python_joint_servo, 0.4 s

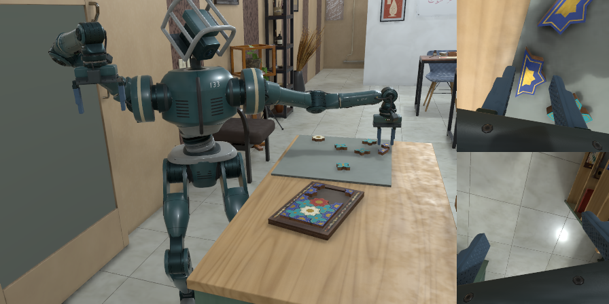R joints -25 134 46 93 -49 98 -147, 412 -290 1154, 0 0 -100, 0 100 0, 110. L joints -52 60 83 49 -121 96 -94, 17 800 834, 0 1 -100, -38 -93 -1, 42. Torso joints 329. Base. Camera 1574 -29 1384, -94 8 -32, 10 99 -5
right.servo_j([-0.432, 2.347, 0.809, 1.624, -0.861, 1.717, -2.559])
right.gripper.move(0.110)
left.servo_j([-0.913, 1.043, 1.446, 0.852, -2.118, 1.676, -1.644])
left.gripper.move(0.042)
torso.move(0.329)
base.move(0.000, 0.000, 0.000)

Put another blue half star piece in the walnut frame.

left.servo_j([-0.906, 1.041, 1.433, 0.848, -2.117, 1.666, -1.645])
